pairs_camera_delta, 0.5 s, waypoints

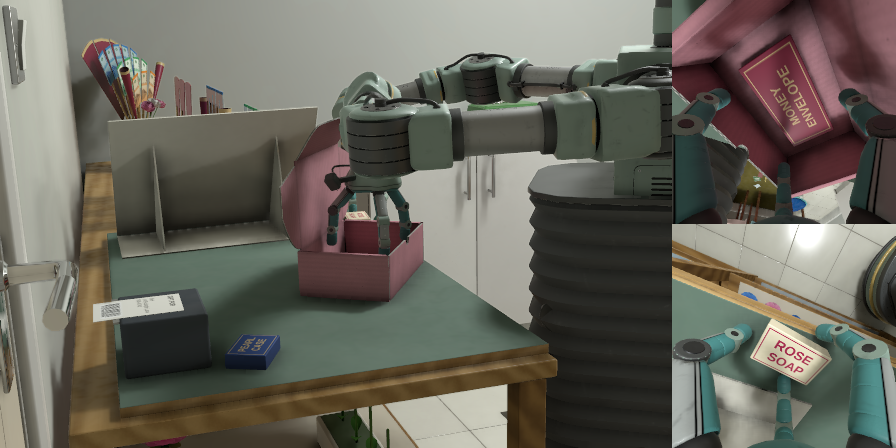R 45 -18 1868, 3 95 31, 13 30 -94, 81, tips 0 -49 147, 42 24 147, -42 24 147. L 64 29 1443, 2 97 23, -95 -5 32, 131, tips 0 74 146, 63 -36 146, -64 -37 146. Base. Camera 439, -4 -97 -23

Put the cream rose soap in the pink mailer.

R: position x=+0 y=+0 z=+0 grip=+1 thumb thumb_x=+0 thumb_y=+0 thumb_z=-1 index index_x=+0 index_y=+0 index_z=+0 middle middle_x=+0 middle_y=+0 middle_z=+0 | L: position x=-5 y=-37 z=-7 rotation rx=+0.0 ry=+0.1 rz=+0.0 grip=-1 thumb thumb_x=+0 thumb_y=-1 thumb_z=+0 index index_x=+1 index_y=-1 index_z=+0 middle middle_x=+0 middle_y=+0 middle_z=+0 | base forward=+0 left=+0 turn_left=+0.0
